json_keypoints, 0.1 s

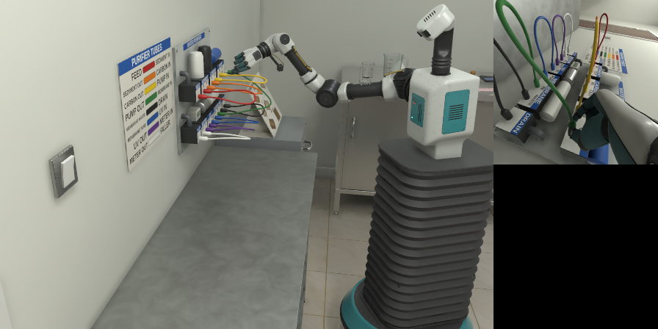R 665 -506 1188, 80 -35 -49, 41 91 0, 1, tips 13 36 123, 16 59 125, 6 45 63, -10 43 56, -22 42 51. Base. Camera 1074 1535 1668, -21 -89 -40, -97 22 0
{"arm": {"points": [569.6, -463.2, 1246.1, 661.1, -515.3, 1187.6, 669.8, -495.9, 1187.7], "thumb": [13.1, 35.5, 123.4], "index": [16.1, 58.7, 125.0], "middle": [6.4, 44.7, 62.8], "ring": [-10.0, 43.1, 55.9], "little": [-21.9, 42.0, 51.3]}, "base": [0.0, 0.0, 0.000]}

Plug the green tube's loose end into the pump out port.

{"arm": {"points": [572.0, -462.6, 1246.0, 663.7, -514.2, 1187.5, 671.8, -495.9, 1187.6], "thumb": [21.0, 72.4, 103.4], "index": [23.0, 22.7, 103.9], "middle": [6.4, 44.3, 63.3], "ring": [-10.3, 42.6, 56.2], "little": [-21.4, 41.4, 51.5]}}
